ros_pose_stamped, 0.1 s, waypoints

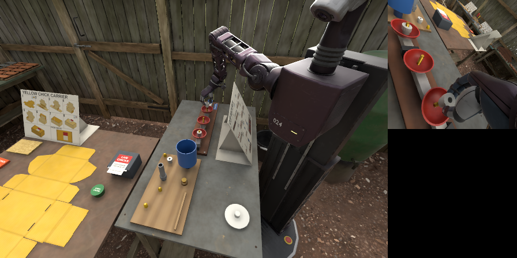R 18 -583 134, -10 0 -100, 94 -32 -9, 20, tips 12 23 104, 19 56 105, 6 55 105, -9 36 47, -18 35 43. Base. Camera 603 221 758, -39 -65 -65, -85 53 -3
pose: {position: {x: 0.0185, y: -0.5828, z: 0.1342}, orientation: {x: -0.812, y: -0.581, z: 0.038, w: 0.029}}
gripper: {position: 0.0195}
thumb: {thumb_x: 0.0122, thumb_y: 0.0235, thumb_z: 0.1041}
index: {index_x: 0.0193, index_y: 0.0563, index_z: 0.1051}
middle: {middle_x: 0.0058, middle_y: 0.0549, middle_z: 0.1053}
ring: {ring_x: -0.0086, ring_y: 0.0363, ring_z: 0.0471}
little: {little_x: -0.0182, little_y: 0.0350, little_z: 0.0430}
base: {forward: 0.0000, left: 0.0000, turn_left: 0.000}

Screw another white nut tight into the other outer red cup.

pose: {position: {x: 0.0185, y: -0.5827, z: 0.1308}, orientation: {x: -0.811, y: -0.583, z: 0.037, w: 0.027}}
gripper: {position: 0.0046}
thumb: {thumb_x: 0.0148, thumb_y: 0.0395, thumb_z: 0.0996}
index: {index_x: 0.0181, index_y: 0.0446, index_z: 0.1013}
middle: {middle_x: 0.0059, middle_y: 0.0505, middle_z: 0.1039}
ring: {ring_x: -0.0080, ring_y: 0.0349, ring_z: 0.0477}
little: {little_x: -0.0174, little_y: 0.0335, little_z: 0.0446}
